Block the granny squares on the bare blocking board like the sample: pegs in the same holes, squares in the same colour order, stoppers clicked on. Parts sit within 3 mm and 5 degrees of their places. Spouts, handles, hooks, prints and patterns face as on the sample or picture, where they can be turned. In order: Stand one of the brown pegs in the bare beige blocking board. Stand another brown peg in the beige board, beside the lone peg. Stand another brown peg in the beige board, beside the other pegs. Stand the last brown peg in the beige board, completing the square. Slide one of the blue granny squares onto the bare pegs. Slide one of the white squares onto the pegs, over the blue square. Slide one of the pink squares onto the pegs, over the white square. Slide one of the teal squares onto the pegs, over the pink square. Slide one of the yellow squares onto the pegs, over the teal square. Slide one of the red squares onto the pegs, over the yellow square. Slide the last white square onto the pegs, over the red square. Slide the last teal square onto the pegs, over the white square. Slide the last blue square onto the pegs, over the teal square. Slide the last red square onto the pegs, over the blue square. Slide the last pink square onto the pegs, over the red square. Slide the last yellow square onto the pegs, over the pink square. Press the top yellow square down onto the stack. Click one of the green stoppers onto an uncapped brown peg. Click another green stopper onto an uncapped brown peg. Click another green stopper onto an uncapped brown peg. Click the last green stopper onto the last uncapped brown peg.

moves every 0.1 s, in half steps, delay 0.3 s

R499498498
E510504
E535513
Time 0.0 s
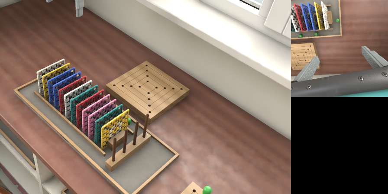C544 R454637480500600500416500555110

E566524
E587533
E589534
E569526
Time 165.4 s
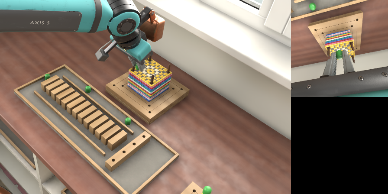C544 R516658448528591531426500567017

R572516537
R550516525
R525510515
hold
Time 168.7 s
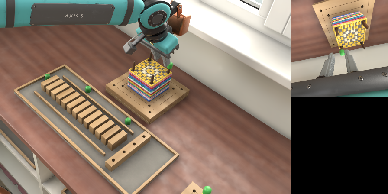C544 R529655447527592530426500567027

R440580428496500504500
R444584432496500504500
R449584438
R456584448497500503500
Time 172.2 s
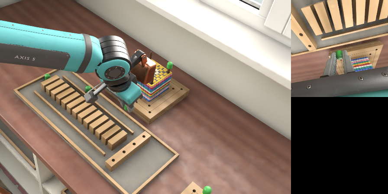C544 R508677423523594525427500568017

R527428597
R530440603
R534462610
R534480616
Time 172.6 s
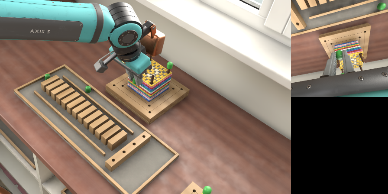C544 R513663438523594525427500568017

R531500613
R528510604
R522516580
R515516557
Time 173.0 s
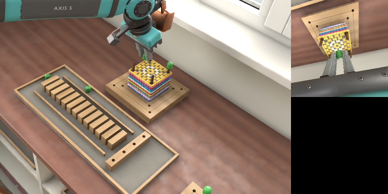C544 R519657458523594525427500568017

R507510529
R501504513
hold
hold
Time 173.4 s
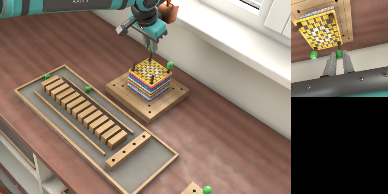C544 R523660472523594525427500568017

hold
R499508499
R499518496
R500528497
R499530499
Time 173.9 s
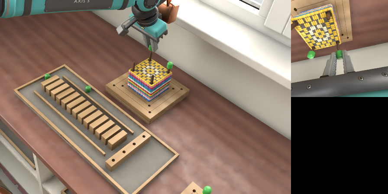C544 R524661473523594525426500568017

R499530501
R499526501
R497520500
hold
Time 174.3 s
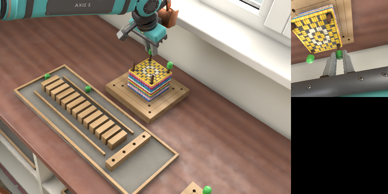C544 R524666473523594525426500568017

hold
hold
R500508500
R499500499499500501510
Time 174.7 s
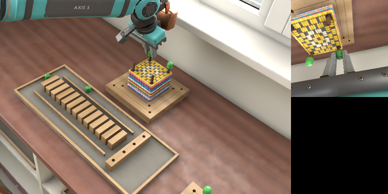C544 R524667473524594526426500568017

R499498499
hold
hold
R496490498
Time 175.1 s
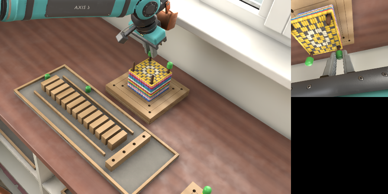C544 R524667473524594526426500568020

R497478500
R497460500
R492442497
R485436492
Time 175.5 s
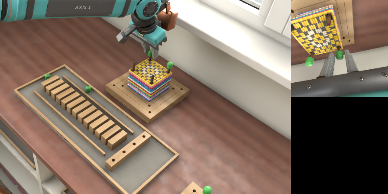C544 R524667473523594525427500568027

R464446484
R442466472501500499500
R415482461503500497500
R397494451504500496500
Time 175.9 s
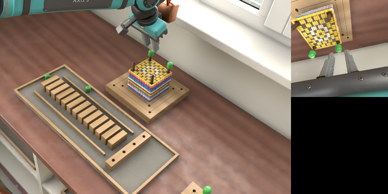C544 R523659472523594525426500568027

R389510447504500496500
R389528447504498496500
R394550451503498497500
R401566455503500497500
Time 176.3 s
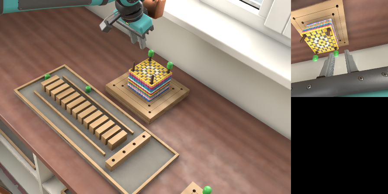C544 R510655466524593527426500568027

R409578456503500497500
R413582458503500497500
R419586465
R429586473501500499500
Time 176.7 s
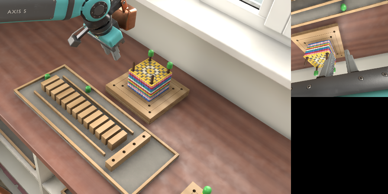C544 R491663458527592529426500567027

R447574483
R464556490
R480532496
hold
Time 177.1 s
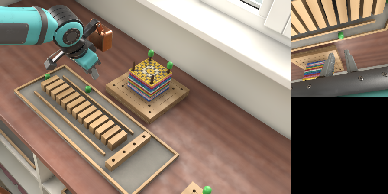C544 R477678451528591530426500567027

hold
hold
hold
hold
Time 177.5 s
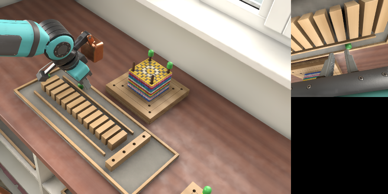C544 R472686450528591531426500567027

R485492508501500499500
R471488516
R461492522
R459502524
R472504517
R485502508
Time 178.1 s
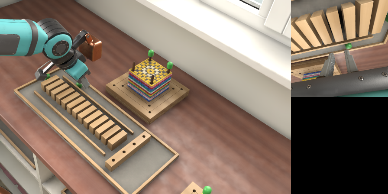C544 R470685452529591531426500567027

hold
hold
hold
hold
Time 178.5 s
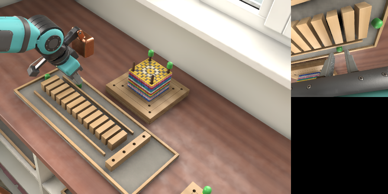C544 R465686455529591531426500567027

hold
hold
R501498499
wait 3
R501508501
R505518506
R507530510
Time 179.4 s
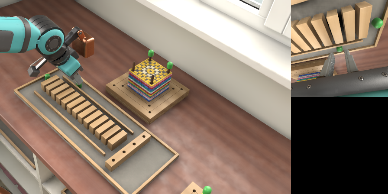C544 R465686455529591531426500567027

R508532512
R508530509
R507524507
R504514504
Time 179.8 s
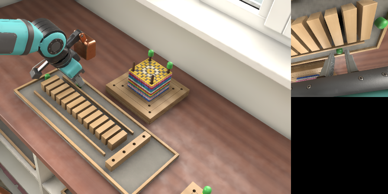C544 R466690456529591531426500567027

hold
hold
R499498499501500501473
hold
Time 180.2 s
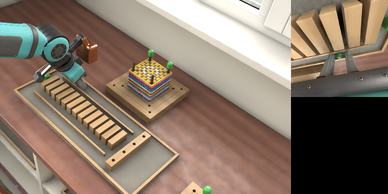C544 R468694458529591531426500567027

hold
hold
hold
hold
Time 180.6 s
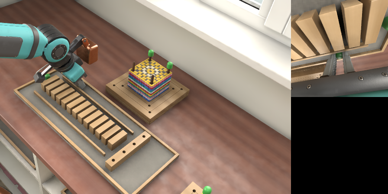C544 R468694458528591532426499567017

R497480497
R495460494
R489436485
R490422477
R508420476
R532424479
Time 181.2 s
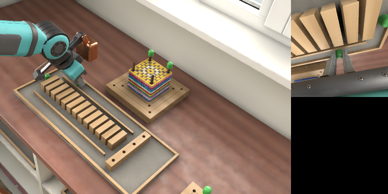C544 R467690457528591532426499567017

R563426483
R584424485
R597420485499500499500
R604422484
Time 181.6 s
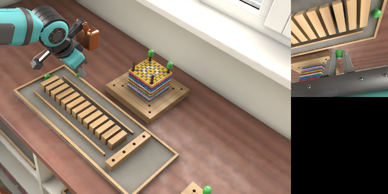C544 R470676453528591532426499567017

R608432483
R616444481
R620464480
R624482482
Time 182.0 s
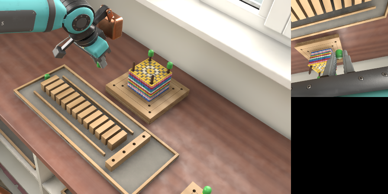C544 R487663451528591531426500567017

R621500482
R614510483
R590516486
R563518489
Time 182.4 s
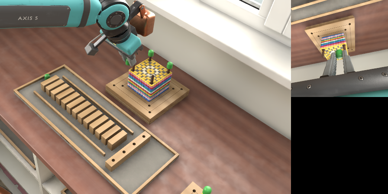C544 R509657448528591531426500567017

R531512493
hold
hold
hold
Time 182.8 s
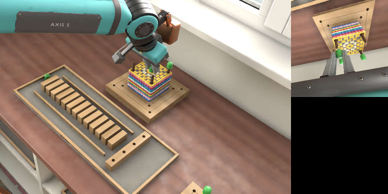C544 R525660445528591531426500567017

hold
hold
hold
R496496501
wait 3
R496508498
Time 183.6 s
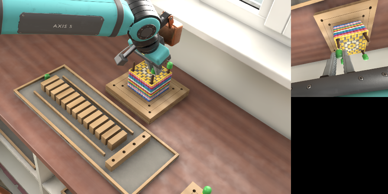C544 R526661445528591531426500567017

R496520498
R496528498
R496530498
R497530500
